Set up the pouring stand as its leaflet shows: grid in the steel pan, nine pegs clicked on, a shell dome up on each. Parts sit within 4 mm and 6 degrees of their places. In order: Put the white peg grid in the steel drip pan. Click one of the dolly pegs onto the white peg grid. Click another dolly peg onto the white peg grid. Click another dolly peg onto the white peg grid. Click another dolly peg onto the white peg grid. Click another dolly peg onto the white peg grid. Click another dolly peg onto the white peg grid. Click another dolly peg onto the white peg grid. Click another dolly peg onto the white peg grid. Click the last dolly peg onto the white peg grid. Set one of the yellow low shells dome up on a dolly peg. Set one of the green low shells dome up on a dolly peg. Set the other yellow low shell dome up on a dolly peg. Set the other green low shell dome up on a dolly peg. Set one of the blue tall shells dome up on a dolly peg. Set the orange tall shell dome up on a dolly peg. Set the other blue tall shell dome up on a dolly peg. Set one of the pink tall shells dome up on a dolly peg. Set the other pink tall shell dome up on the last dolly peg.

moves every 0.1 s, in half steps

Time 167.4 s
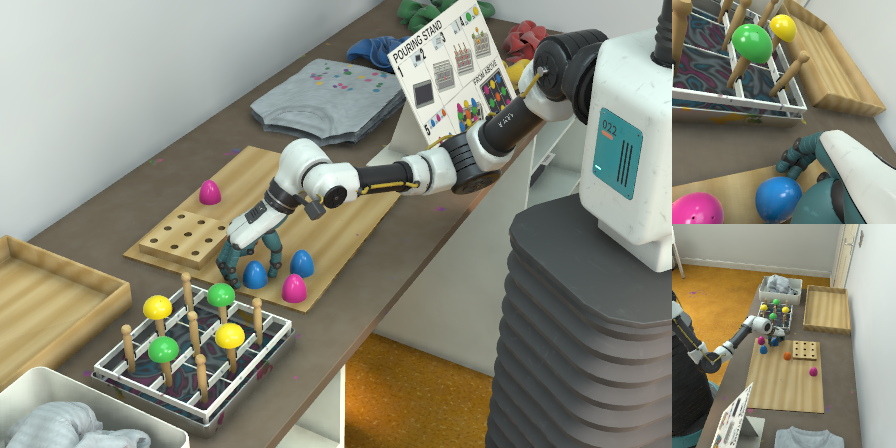C533 R464747584500600500407500463052t515513624i524580625m506580625r490540566l478539559e560711623

Rm501500500
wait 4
R500498498
hold
hold
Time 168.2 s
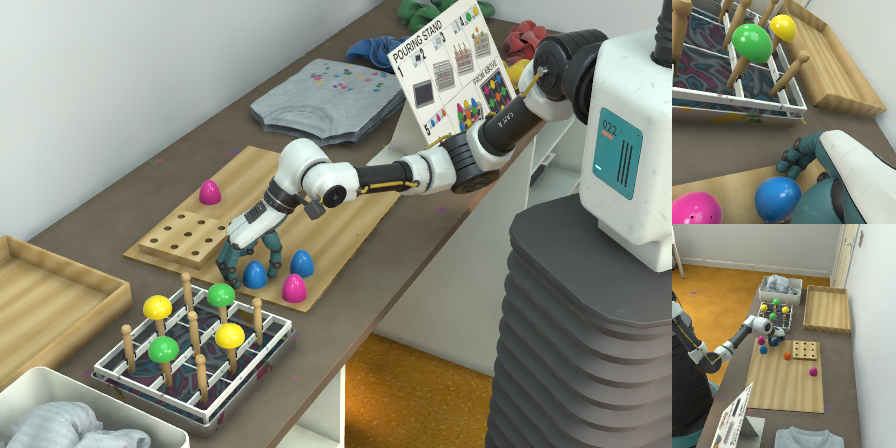C533 R464747585500600500407500463052t515513624i524580625m507580625r490540566l478539559e559711623

Rm499500500
hold
Rt500505500i500495500m500495500
hold
Ri500495500
Rt500504500i500495500m500495500
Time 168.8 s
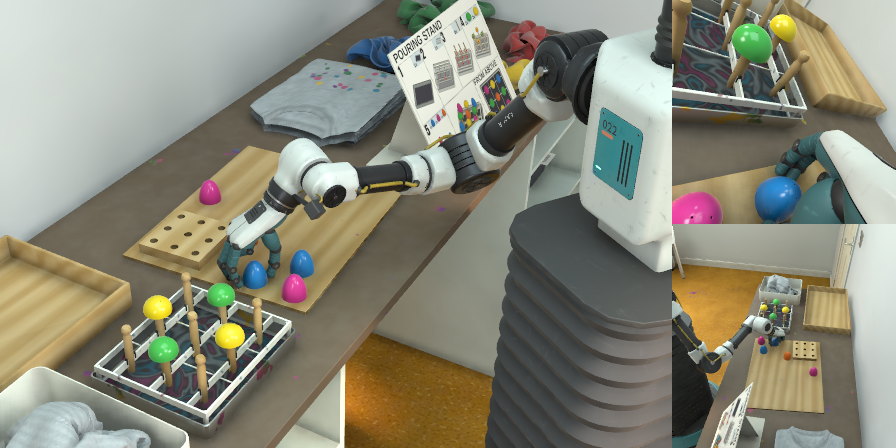C533 R464747585500600500407500463044t515516624i524576625m507575625r490540566l478539559e559711623

Rt500504500i500495500
Rt500504500i500495500m500495500
Rt500505500i500495500m500495500
Rt501500500i500501500
